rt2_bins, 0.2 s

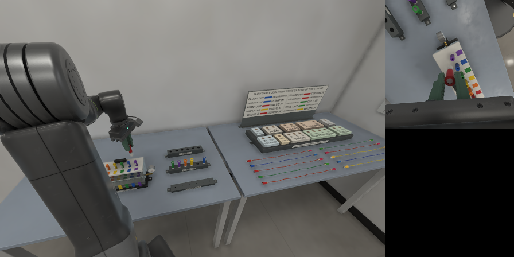R 469 -181 248, 0 -2 -100, -61 79 -2, 18. Base. Camera -103 -60 691, 62 -55 -56, -67 -74 0

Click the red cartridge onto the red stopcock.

0 144 162 129 128 128 128 255 128 128 128
